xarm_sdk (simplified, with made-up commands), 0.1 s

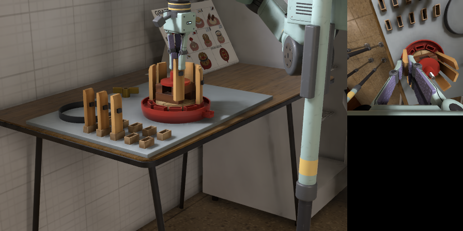R 531 187 196, 1 1 -100, 100 -6 1, 11. Camera -679 1269 554, 72 -63 -30, -66 -75 -1
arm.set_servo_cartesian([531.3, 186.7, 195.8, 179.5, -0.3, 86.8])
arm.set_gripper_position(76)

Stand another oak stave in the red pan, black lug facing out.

arm.set_servo_cartesian([537.8, 146.7, 184.6, 179.7, 0.1, 83.8])
arm.set_gripper_position(0)
